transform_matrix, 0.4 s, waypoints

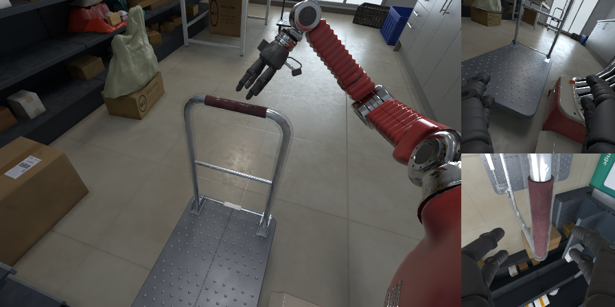R 518 -516 832, 46 36 -81, 0 91 41, 93, tips 18 -54 146, 18 54 147, -18 54 147, -18 -54 147. L 356 245 372, 18 -96 -21, -92 -24 30, 126, tips 18 74 147, 18 -74 147, -18 -74 147, -18 74 147. Camera 370 125 1199, 21 -68 -70, -95 -32 3
right matrix: -0.886 -0.002 0.464 0.518 0.187 0.914 0.361 -0.516 -0.425 0.406 -0.809 0.832; gripper: 0.093; thumb: 0.018 -0.054 0.146; index: 0.018 0.054 0.147; middle: -0.018 0.054 0.147; ring: -0.018 -0.054 0.147
left matrix: 0.335 -0.924 0.183 0.356 -0.140 -0.240 -0.961 0.245 0.932 0.296 -0.210 0.372; gripper: 0.126; thumb: 0.018 0.074 0.147; index: 0.018 -0.074 0.147; middle: -0.018 -0.074 0.147; ring: -0.018 0.074 0.147

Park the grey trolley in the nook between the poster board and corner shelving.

right matrix: -0.886 0.001 0.463 0.541 0.188 0.915 0.358 -0.498 -0.423 0.404 -0.811 0.798; gripper: 0.066; thumb: 0.018 -0.041 0.146; index: 0.018 0.039 0.146; middle: -0.018 0.039 0.146; ring: -0.018 -0.039 0.146
left matrix: 0.334 -0.925 0.183 0.356 -0.140 -0.240 -0.961 0.245 0.932 0.295 -0.210 0.372
